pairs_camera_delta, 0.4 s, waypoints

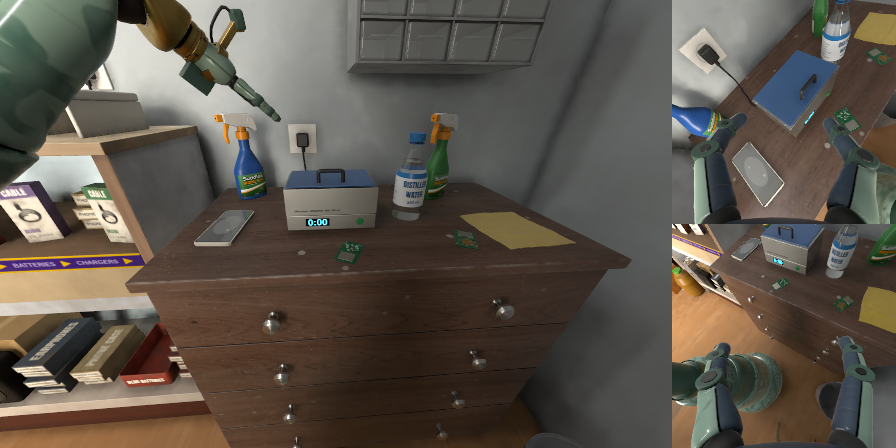R 246 -52 89, -50 29 82, 78 -25 57, 83, tips 0 -50 96, 0 49 97. L -113 -177 340, 47 24 85, 64 57 -52, 61, tips 0 38 97, 0 -35 97. Camera 244, 0 -88 -47

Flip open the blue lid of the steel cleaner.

R: position x=+0 y=+0 z=+0 rotation rx=+0.1 ry=+0.0 rz=+0.0 | L: position x=+60 y=+24 z=+22 rotation rx=-5.5 ry=-22.7 rz=-19.5 grip=+4 thumb thumb_x=+0 thumb_y=+1 thumb_z=+0 index index_x=+0 index_y=-3 index_z=+0
